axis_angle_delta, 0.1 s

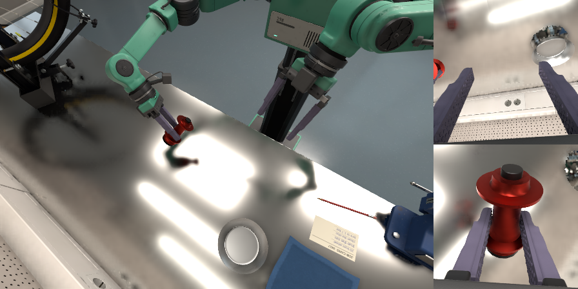R 575 -172 1042, 0 58 -82, 73 56 40, 33. L 471 87 1182, 46 -16 -88, 24 97 -5, 80. Camera 761 132 1574, -37 -29 -88, -57 82 -3

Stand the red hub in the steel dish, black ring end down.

right position: -0.1 2.3 1.0; rotation: 0.63 0.43 -0.64 9.4; gripper: 0.0
left position: 1.3 -0.7 -0.4; rotation: -0.29 -0.87 -0.40 5.0
